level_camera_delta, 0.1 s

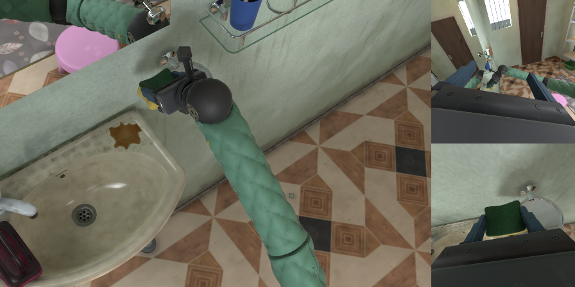R -33 983 708, -47 63 62, 80 0 60, 71. L -273 597 310, 85 7 53, 45 42 -79, 110. Camera 2083, 8 87 50, 100 -9 0

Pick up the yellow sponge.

R458512471500500500499 L500500501
